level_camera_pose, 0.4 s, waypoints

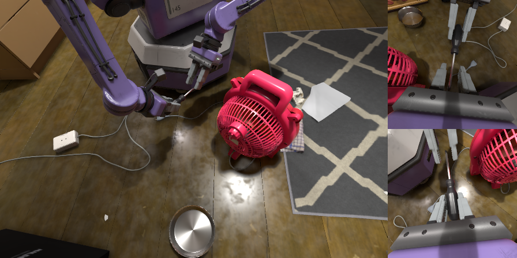R -124 497 390, 42 78 46, 73 0 -68, 28. L -48 485 469, -46 75 -48, -73 0 69, 30. Camera 720, -9 86 50, 99 10 0
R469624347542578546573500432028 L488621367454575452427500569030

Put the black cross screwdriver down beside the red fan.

R469625345542584535563500423000 L499612375
